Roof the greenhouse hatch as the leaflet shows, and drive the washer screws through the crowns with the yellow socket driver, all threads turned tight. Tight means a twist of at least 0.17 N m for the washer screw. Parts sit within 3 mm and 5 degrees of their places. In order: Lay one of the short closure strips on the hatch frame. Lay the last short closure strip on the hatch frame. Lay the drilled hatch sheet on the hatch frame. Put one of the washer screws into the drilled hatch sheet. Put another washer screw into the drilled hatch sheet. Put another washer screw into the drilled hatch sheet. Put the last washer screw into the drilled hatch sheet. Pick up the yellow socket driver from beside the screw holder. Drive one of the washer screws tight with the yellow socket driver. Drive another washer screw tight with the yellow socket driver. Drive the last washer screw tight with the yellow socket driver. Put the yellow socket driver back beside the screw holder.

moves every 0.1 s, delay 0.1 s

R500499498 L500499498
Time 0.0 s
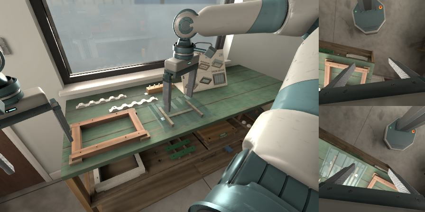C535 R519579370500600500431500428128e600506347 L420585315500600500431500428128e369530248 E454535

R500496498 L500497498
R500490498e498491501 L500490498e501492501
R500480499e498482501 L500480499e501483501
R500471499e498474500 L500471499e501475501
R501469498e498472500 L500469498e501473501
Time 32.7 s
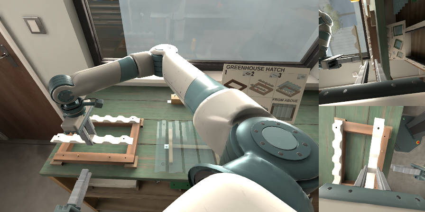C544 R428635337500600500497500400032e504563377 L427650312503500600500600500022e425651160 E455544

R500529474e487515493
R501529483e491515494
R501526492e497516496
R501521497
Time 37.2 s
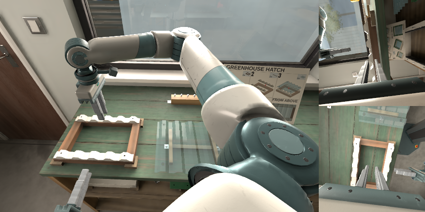C544 R441614354500600500496500400025e522551382 L427650312503500600500600500022e425651160 E455544

B485488500
B477482499
B470476499
B464470499
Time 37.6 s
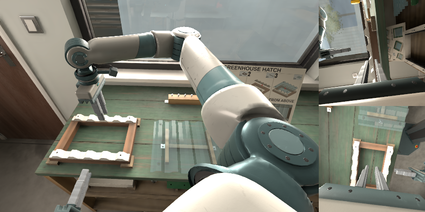C544 R442614354500600500496500400025e523550382 L428651312504500600501600500022e426651159 E455544

B459466500
B454462499
B450459499
B446457499
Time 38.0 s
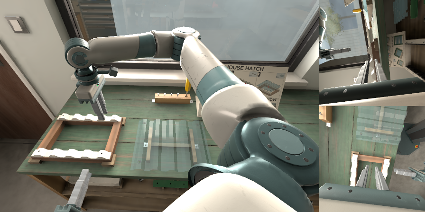C544 R442614354500600500496500400025e522550382 L427650312503500600500600500022e425651159 E455544

B445455499
B444455498
B445455498
B446456499
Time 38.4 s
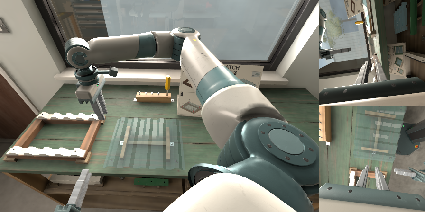C544 R441614354500600500496500400025e521551382 L427650312503500600500600500022e425651160 E455544

B448457499
B451461499
B456465499
B462469499
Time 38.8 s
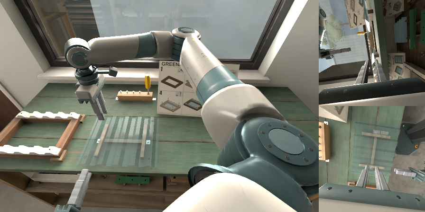C544 R441614354500600500496500400025e521551382 L427650312503500600500600500022e424651160 E455544

B468474499
B475479499
B482485500
B490491500
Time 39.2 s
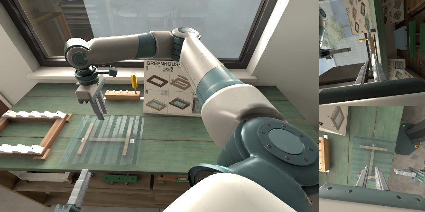C544 R441614355500600500496500400025e520551382 L426650312503500600500600500022e424651160 E455544

hold
hold
hold
hold
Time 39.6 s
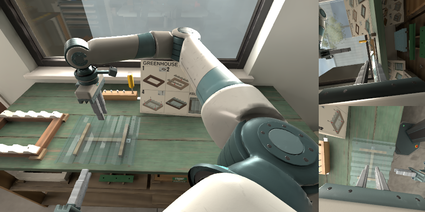C544 R441614354500600500496500400025e521551382 L427651312503500600500600500022e424651160 E455544

hold
hold
hold
hold
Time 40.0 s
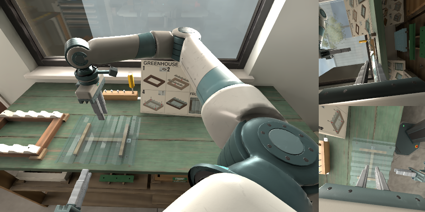C544 R441614354500600500496500400025e521551382 L427650312503500600500600500022e425651160 E455544

hold
hold
hold
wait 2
L505499506
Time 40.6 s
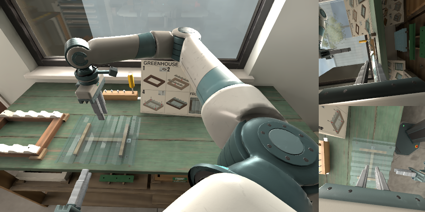C544 R441614354500600500496500400025e522551382 L427650312503500600500600500022e425651160 E455544

L509499513500499500500
L510498519e519511521
L507499521e517511523
L503499521e512509524
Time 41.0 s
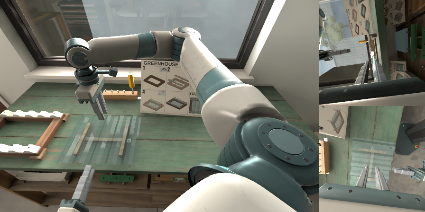C544 R441614354500600500496500400025e522551382 L429650317503500600500600500022e428653163 E455544

L501498520
L501494514
L501491507
hold
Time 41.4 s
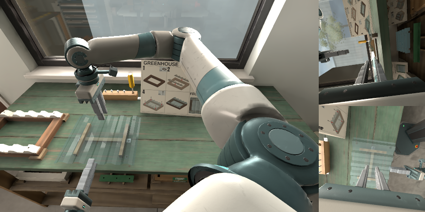C544 R441614354500600500496500400025e522551382 L430649323503500600500600500022e432655170 E455544

L500494499
hold
L500498499
hold
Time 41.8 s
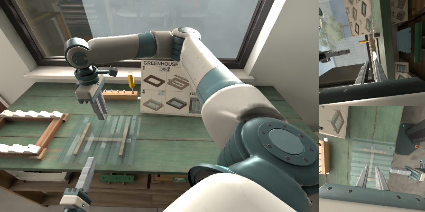C544 R441614354500600500496500400025e522551382 L430648323503500600500600500022e432656171 E455544

L500499499501500500478
hold
hold
hold
hold
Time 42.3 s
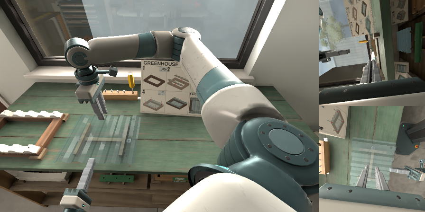C544 R441614354500600500496500400025e522551382 L430648323503500600500600500003e432655171 E455544

hold
L501488499e510502503
L501478499e516504506
L501470499e521505508
L501471499e520505509
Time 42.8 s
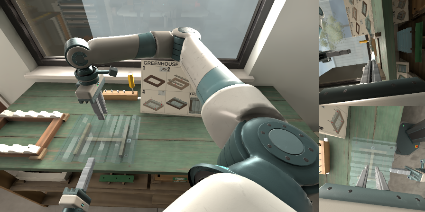C544 R441614354500600500496500400025e522551382 L430645323503501600500600499003e435656172 E455544

L500479499e514503507
L500488499502499500500e506502505
Le501500502
hold
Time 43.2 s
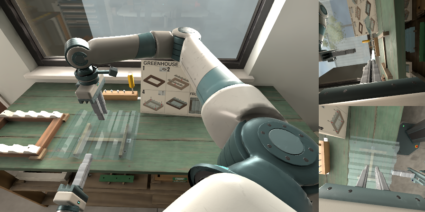C544 R441614354500600500496500400025e521551382 L430638323502500600500600500003e440658174 E455544

hold
hold
B502501500
B507505500
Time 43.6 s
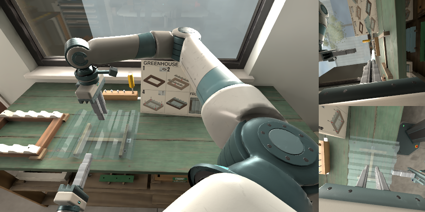C544 R441614354500600500496500400025e521551382 L430638323502500600500600500003e441658174 E455544

B514512500
B522518501
B529524501
B536529501
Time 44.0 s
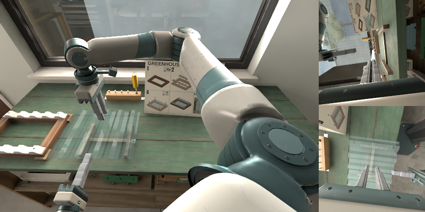C544 R440614354500600500496500400025e522551382 L429638323502500600500600500003e441658174 E455544

B542534501
B547538501
B550541502
B553544502
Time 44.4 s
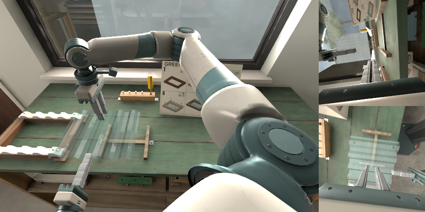C544 R441614354500600500496500400025e524551381 L429638323502500600500600500003e443658174 E455544

B555545502
B556546501
B556545502
B554544502
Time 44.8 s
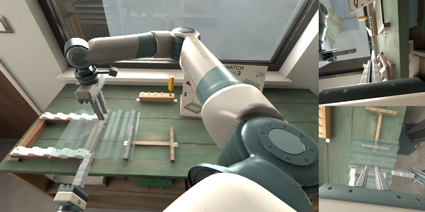C544 R441614354500600500496500400025e525551381 L430638323502500600500600500003e444657174 E455544

B551542502
B548539501
B543535501
B537530501
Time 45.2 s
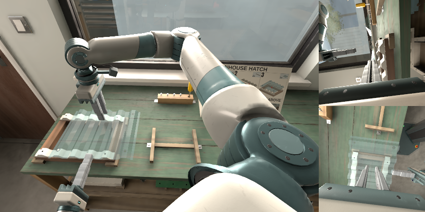C544 R442614354500600500496500400025e525551382 L430638323502500600500600500003e444658174 E455544

B531525501
B525520501
B517514500
B509508500
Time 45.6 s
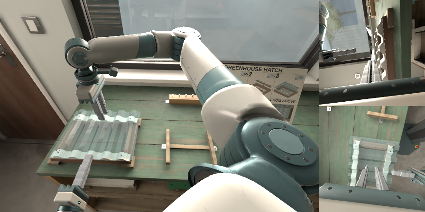C544 R442614354500600500496500400025e524550382 L430638323502500600500600500003e443657174 E455544

hold
hold
hold
hold
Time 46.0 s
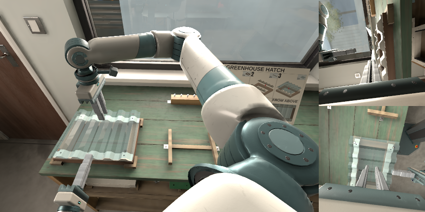C544 R441614354500600500496500400025e522550382 L430638323502500600500600500003e441658174 E455544

hold
hold
hold
hold
